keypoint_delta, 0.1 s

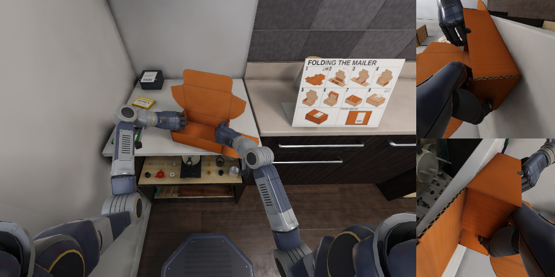R 76 506 461, 14 38 91, -99 0 15, 0, tips 18 45 122, 21 57 126, 7 55 127, -11 42 118, -28 50 109. L -134 512 501, 21 70 68, -97 7 23, 8, tips 16 -38 121, 21 -61 125, 4 -62 124, -12 -64 121, -27 -66 109. Base. Camera 554, 0 77 63, 100 0 0

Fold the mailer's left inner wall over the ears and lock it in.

R497522499490499503490497502t502528484i498477490m499487493r499506503l500501500 L497518501509481514493483518t499491497i500511496m500505498r500502500l500502500 B500500500
